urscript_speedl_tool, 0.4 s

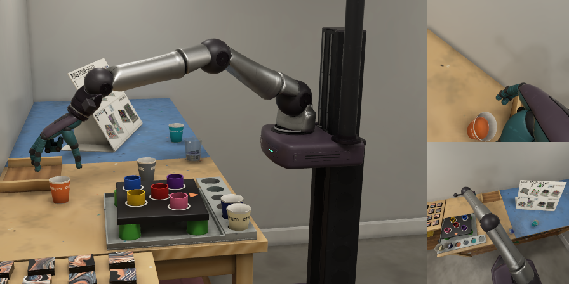R -395 458 1496, 0 100 0, -98 0 -20, 87, tips 15 -4 125, 24 98 126, 7 97 125, -10 40 66, -21 39 60. Base. Camera 1399, 0 25 97, 100 -1 0

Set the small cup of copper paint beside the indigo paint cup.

speedl(in_tool([-0.001, -0.004, 0.088, 0.00, 0.00, 0.00]), a=5)
rq_move(54)
set_thumb([0.000, 0.016, 0.001])
set_index([0.000, -0.018, 0.001])
set_middle([0.000, -0.019, 0.000])
set_ring([0.000, 0.000, 0.000])
set_little([0.000, 0.000, 0.000])
set_base([0.000, 0.000, 0.000])
